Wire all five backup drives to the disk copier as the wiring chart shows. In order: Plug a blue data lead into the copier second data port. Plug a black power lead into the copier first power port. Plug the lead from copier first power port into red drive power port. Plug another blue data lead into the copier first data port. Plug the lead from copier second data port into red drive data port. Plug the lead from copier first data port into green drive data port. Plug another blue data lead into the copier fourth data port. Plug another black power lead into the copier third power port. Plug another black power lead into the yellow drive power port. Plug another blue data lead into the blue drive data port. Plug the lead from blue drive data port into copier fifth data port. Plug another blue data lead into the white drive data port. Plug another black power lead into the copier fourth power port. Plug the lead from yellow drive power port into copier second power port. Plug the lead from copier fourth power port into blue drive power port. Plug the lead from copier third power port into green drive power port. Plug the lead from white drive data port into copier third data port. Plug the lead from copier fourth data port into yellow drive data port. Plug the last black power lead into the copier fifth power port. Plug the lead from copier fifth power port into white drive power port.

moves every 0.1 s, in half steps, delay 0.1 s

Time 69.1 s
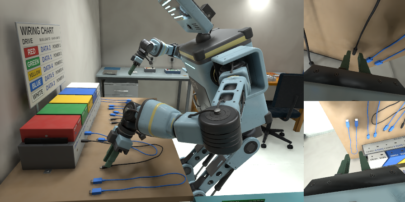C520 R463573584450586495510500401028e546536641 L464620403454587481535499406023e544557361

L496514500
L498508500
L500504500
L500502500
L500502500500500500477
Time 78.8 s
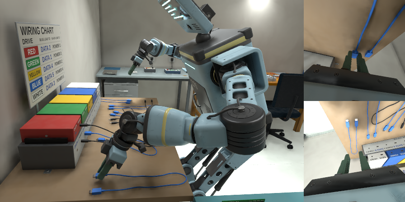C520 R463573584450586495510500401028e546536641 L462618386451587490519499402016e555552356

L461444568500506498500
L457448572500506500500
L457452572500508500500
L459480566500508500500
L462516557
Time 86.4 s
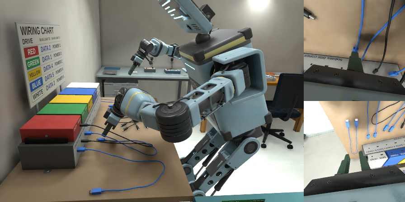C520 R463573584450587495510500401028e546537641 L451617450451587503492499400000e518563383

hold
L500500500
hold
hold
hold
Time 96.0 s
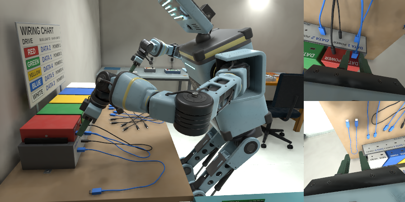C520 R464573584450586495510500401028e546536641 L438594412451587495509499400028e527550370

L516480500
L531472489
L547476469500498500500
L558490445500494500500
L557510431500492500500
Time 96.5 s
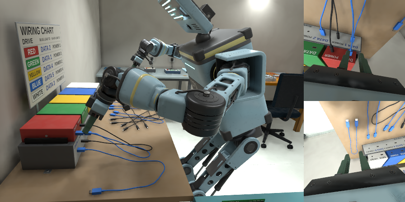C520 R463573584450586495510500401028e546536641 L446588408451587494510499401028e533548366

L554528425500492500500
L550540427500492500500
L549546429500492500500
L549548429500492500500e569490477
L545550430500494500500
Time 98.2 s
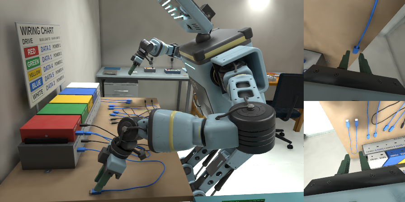C520 R463573584450586495510500401028e546536641 L463618374452587488522499402028e559551355

L501514494498508502500
L500520496498506500500
L498520498
L498516500
L498510500
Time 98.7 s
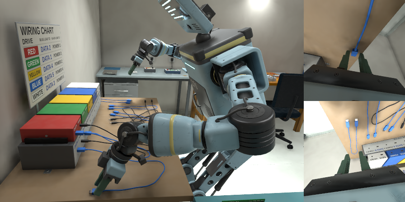C520 R464573584450586495510500401028e546536641 L463622373452587489518498402028e559552355

hold
hold
L500500500500500500472
hold
hold
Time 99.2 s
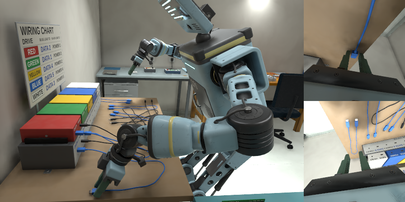C520 R463573584450586495510500401028e546536641 L462623373452587490518498402020e559552355

hold
L500498500
L508484501
L518466504
L531448507
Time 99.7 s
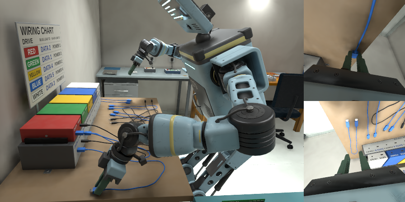C520 R463573584450587495510500401028e546536641 L463622373452587489518498402016e559552355

L537436510500502500500
L530430521
L516434538
L494446560500502500500
L474454580e449502509
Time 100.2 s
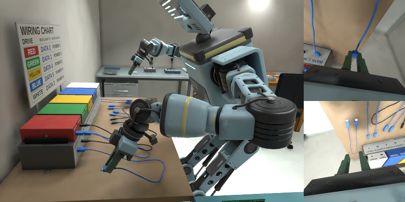C520 R464573584450586495510500401028e546536641 L470605378451587490518498402016e566546352

L465460589500502500500e428502517
L463460589500504500500
L465462587502504498500
L465464589502504498500
L465468591
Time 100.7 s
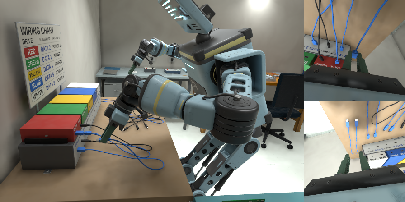C520 R463573584450586495510500401028e546536641 L461592403451587492515499401016e549547357

L463476593500504500500
L462484595
L462494595500504502500e422502558
L462502597500504502500e425500563
L463512591
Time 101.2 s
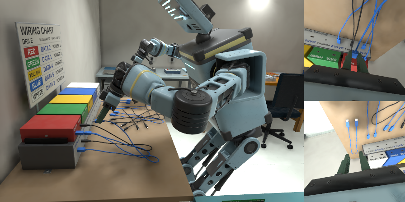C520 R463573584450586495510500401028e546536641 L451588429451587493511499401016e527549371

L462520577500502500500
L462526555500502500500
L465522531
L469514511
L480506502
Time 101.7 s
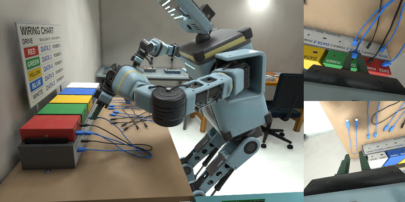C520 R463573584450587495510500401028e546536641 L441593444451587493510498401016e513552385

hold
hold
hold
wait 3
L496500498
L492500497
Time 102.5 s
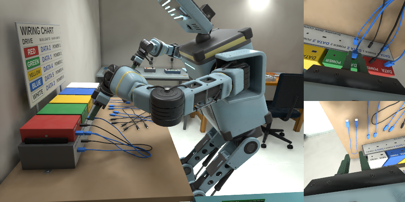C520 R463573584450586495510500401028e546536641 L439594444451587494510499401016e512552386

L490500499
L490500499
L490500499
L488500499
L488500499
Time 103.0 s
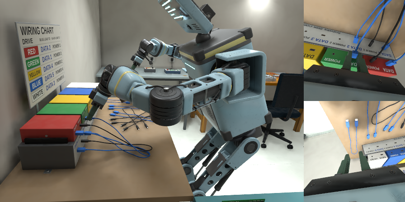C520 R464573584450586495510500401028e546536641 L437594444451587494510499401016e512552387

L486500499
L482500498
L480500498
L476500498
L472500497
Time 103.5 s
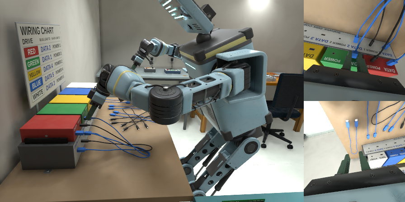C520 R464573584450586495510500401028e546536641 L436594444453588494510498401016e511552389

L472500495
L474500497
L472500497501500506500
L494504499500500500500
hold
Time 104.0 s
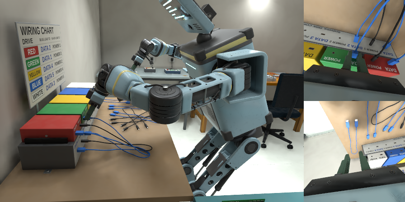C520 R464572584450586495510500401028e546536641 L435594444453588494509498400016e510552389

hold
hold
hold
hold
L498504502
L502504502
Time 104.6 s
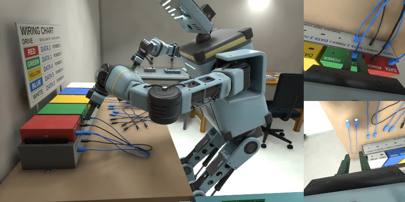C520 R464573584450586495510500401028e546536641 L435594444454588494509498400016e510552389

L504504502
hold
hold
hold
L500500500500500500500
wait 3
L502500500500500500512
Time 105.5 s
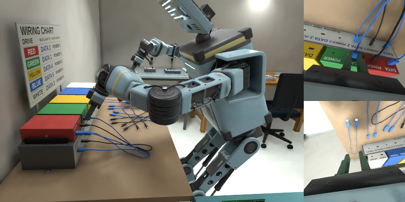C520 R463573584450586495510500401028e546536641 L435594444453588494510498400016e511552389

hold
hold
hold
R500504500500494500500 L504494500
R500510498500480500500 L518482500500500498500
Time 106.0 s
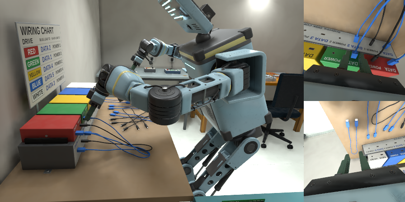C520 R463573584450586495511500401028e546536641 L435594444453588494510498400028e511552389

R501520494500462500500 L535470491
R499530492500442500500 L553466469
R499536492500426500500 L564468446
R499538492500422500500 L565474430
R499540492500422500500 L566482422500500500500e572484427
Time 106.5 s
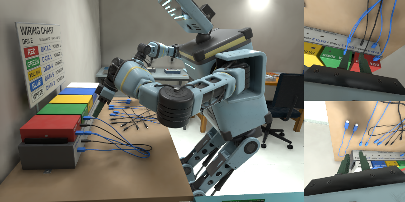C520 R463580582459587472556500417028e550538642 L447586436453588494510498400028e517550380

R497540490500420502500 L567484418
R499540492500418502500 L567484418
R499540492500416500500 L568482418500500500500
R499542492500416500500e436504479 L568484418
R499542492502418502500e428504473 L566484418
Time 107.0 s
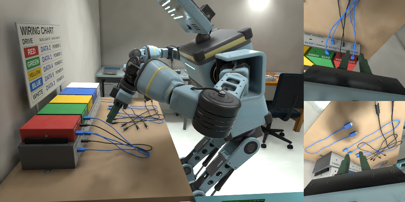C520 R463591580490586450598499478028e541540640 L466581414452588494510498400028e539546362

R499540494502418502500 L567484418500500500500
R501542494500418500500 L564484420
R499542494500418500500 L560484428
R497542494500418502500 L543488448
R496542496500418502500e431512449 L527494467500500500500
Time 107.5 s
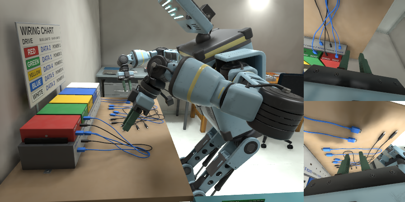C520 R463603578527586457585500552028e522543630 L483576393452588494510499400028e568540352

R498544496502418500500e435510445 L512498483
R496540496502420500500e441514444
R497542494500422500500e449516447 L500500500
R498538496500428500500e460514454
R498526496500444502500e473510467
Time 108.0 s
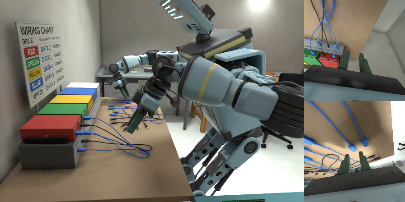C520 R462614576550586487526500596028e505547616 L485576390452588494510499400028e575538351

R498516498500464502500e484504480
R500510500500484500500
hold
hold
hold
hold
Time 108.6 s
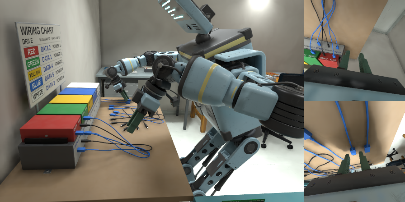C520 R462617576551586498504500600028e501548611 L485576390452588494510499400028e575539351

R500502500
R502506498
R502508496500502500500
R502510496500504500500
R502510498
R504510498
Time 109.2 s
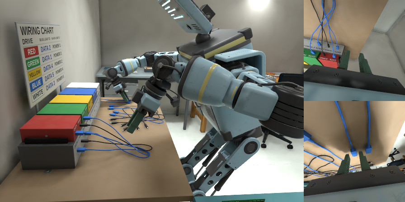C520 R463619575551586497505500600028e501549611 L485576390452588494510499400028e575539351

R504510498
R502510500
R500510500
R500510500
R502512500
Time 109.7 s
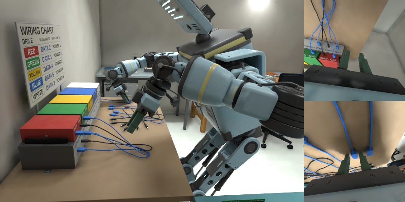C520 R463622575551586497506500600028e501550611 L485576390452588494510499400028e575539351

R500512500
R500500500
hold
hold
hold
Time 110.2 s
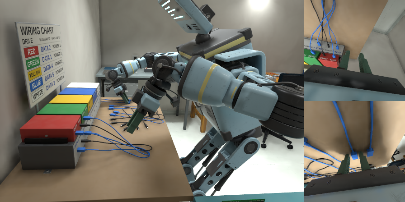C520 R463622575551586497505500600028e501551610 L485576390452588494510499400028e575539351

hold
hold
R500500500500500502472
hold
hold
hold
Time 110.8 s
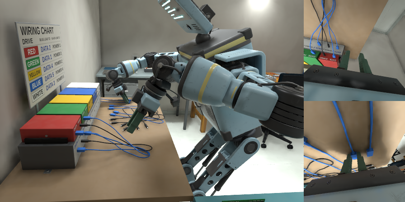C520 R463622575550586497506500600016e501551611 L485576390452588494510499400028e575539351

R496494500
R488478501500502500500
R480462494500510500500
R476446476500532500500
R474440459500552500500
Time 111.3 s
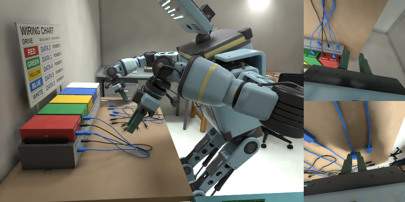C520 R460616574550586494512500599016e501549610 L485576390452588494510499400028e575539351

R477446449500566500500e503480508
R482458444500574500500e510482517
R482472440500576500500e514490520
R482484440500576500500e516498520
R482494440500576500500e520500522
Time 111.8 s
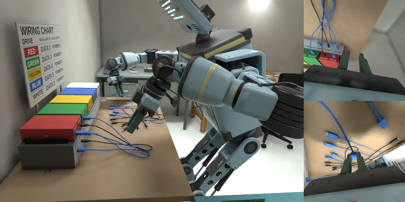C520 R455605561538587468564500577016e502545613 L485576390452588494510499400028e575539351

R482500440500578500500e520500522
R482500440500578500500e516498518
R480498442498578500500e515494516
R480500442498576500500e505492507
R482502444500574498500e498490500
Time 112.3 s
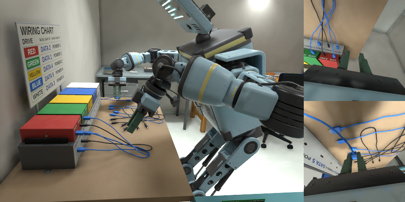C520 R449605543504587451600500508016e507544618 L485576390452588494510499400028e575538351

R481500446500570500500e493488493
R483500450500566500500e487488487
R484498454500564500500e478486476
R484500454500562498500e475496471
R483500454500564498500e471520465
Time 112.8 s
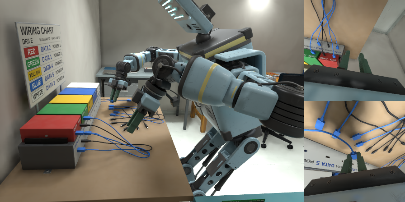C520 R445605531477587457588500453016e504541615 L485576390452588494510499400028e575538351

R481500452500568500500e469550453
R481500450500572500500e464550440
R479502448500576500500
R477510447500572500500
R475522453500562500500
